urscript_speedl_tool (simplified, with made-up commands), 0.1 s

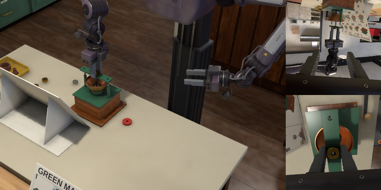R -159 1009 1368, 0 100 0, 56 0 83, 28. L 206 972 1303, -97 12 21, -21 0 -98, 53. Base. Camera 1200, 2 63 77, 100 -3 0

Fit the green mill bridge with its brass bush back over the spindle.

right: speedl(in_tool([0.001, 0.009, 0.020, 0.00, 0.00, 0.00]), a=5)
right: rq_move(211)
left: speedl(in_tool([0.000, 0.000, 0.000, 0.00, 0.00, 0.00]), a=5)
left: rq_move(133)
set_base([0.000, 0.000, 0.00])
